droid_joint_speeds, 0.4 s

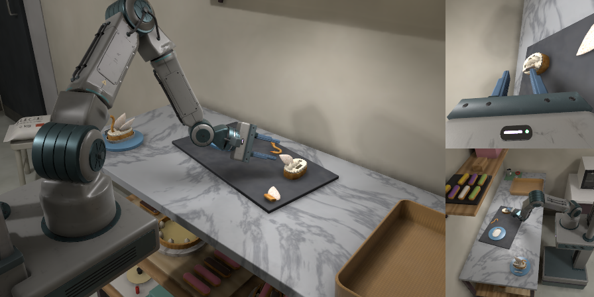R joints -32 53 -34 124 -132 49 -105, 613 -126 919, 71 -65 -28, -49 -16 -86, 39. Torso joints 532. Base. Camera -248 -661 1454, 67 57 -47, 66 -75 2

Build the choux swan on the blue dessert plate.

[0.17, -0.26, 0.14, 0.00, 0.00, -0.17, 0.40, 0.64, 0.000, 0.000, 0.000, 0.000]
